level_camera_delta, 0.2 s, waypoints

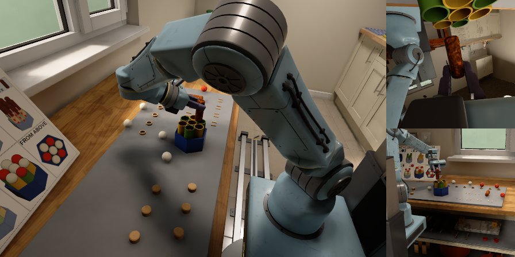R 47 322 555, 87 43 24, -26 -1 96, 23. Base. Camera 495, 5 59 81, 100 -8 0

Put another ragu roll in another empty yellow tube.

R501509493500498498499 B500500500
